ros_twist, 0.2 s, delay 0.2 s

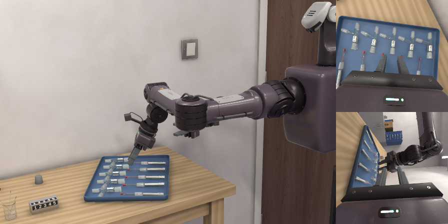R 450 372 148, -34 94 0, 0 0 100, 30. L 442 577 66, 23 44 -87, 88 -48 -1, 30. Camera -916 1177 633, 84 -47 -25, -50 -87 -3

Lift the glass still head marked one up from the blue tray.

right_twist: {linear: {x: 0.000, y: 0.000, z: 0.000}, angular: {x: 0.00, y: 0.00, z: 0.00}}
right_gripper: {position: 0.030}
left_twist: {linear: {x: 0.003, y: 0.000, z: -0.002}, angular: {x: -0.01, y: -0.03, z: 0.05}}
left_gripper: {position: 0.030}
